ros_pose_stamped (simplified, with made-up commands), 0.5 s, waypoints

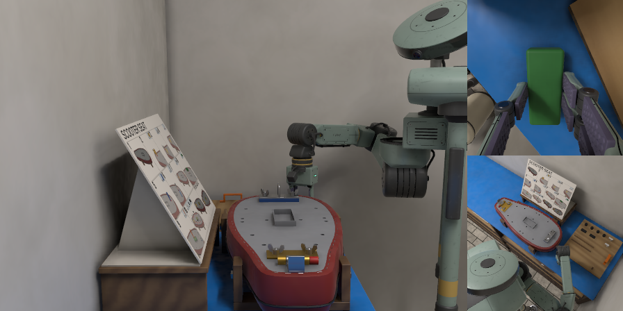R 524 -39 39, 0 0 -100, 99 -17 0, 40. Base. Camera 137 1432 451, 38 -91 -15, -92 -38 -2
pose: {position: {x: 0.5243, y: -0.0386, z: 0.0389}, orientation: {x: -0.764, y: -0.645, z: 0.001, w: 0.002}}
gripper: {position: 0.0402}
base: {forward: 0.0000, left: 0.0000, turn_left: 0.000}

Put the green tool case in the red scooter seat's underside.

pose: {position: {x: 0.4890, y: 0.0330, z: 0.1789}, orientation: {x: -0.724, y: -0.690, z: 0.003, w: 0.000}}
gripper: {position: 0.0282}
